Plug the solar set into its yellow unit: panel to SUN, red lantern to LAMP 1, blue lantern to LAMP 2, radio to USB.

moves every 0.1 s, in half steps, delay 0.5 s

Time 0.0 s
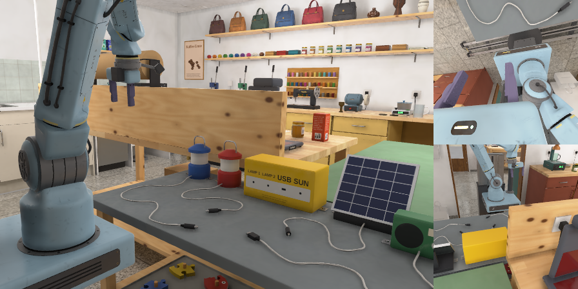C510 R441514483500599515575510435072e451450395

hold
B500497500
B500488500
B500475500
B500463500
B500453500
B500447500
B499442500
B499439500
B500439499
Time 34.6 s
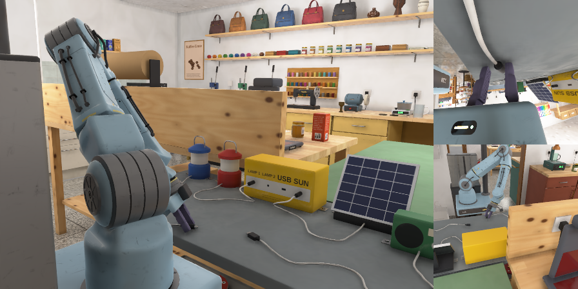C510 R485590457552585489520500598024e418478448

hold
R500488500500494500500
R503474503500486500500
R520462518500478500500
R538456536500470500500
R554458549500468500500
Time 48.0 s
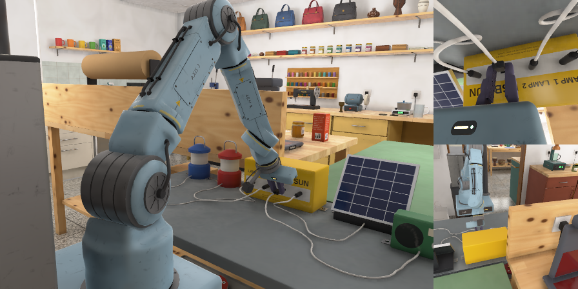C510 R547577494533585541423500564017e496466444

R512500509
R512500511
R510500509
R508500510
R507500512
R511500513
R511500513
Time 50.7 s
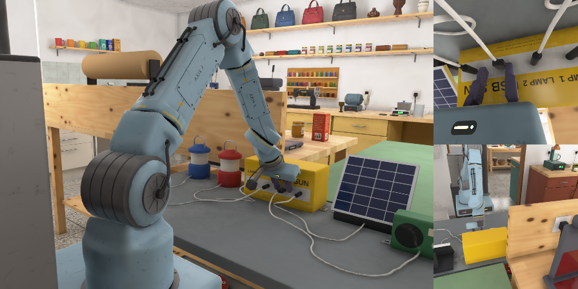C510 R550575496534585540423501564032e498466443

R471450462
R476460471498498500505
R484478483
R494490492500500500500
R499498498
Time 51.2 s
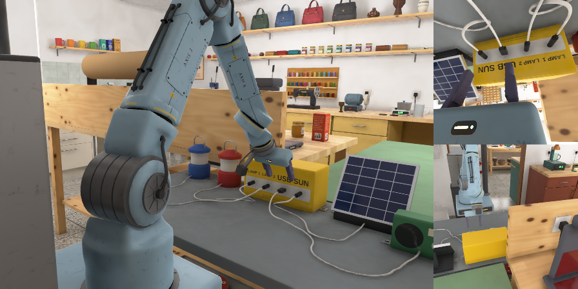C510 R540560485535585540423501564063e490451424

hold
hold
hold
hold
hold
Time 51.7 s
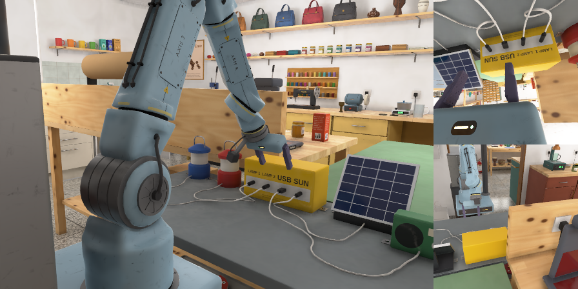C510 R536552479534585540423502564072e487447416

hold
hold
hold
hold
hold
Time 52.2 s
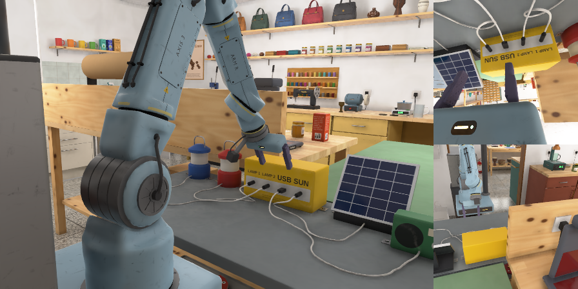C510 R536552479534585540423501564072e487447416

hold
hold
hold
hold
hold
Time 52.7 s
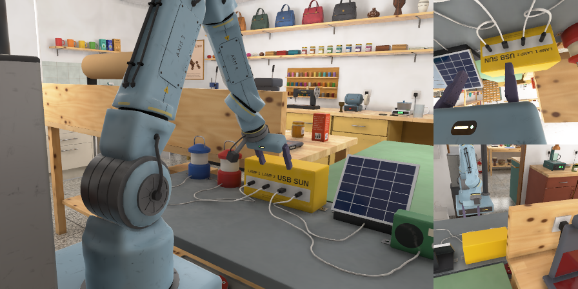C510 R536552479534585540423501564072e487447416

done
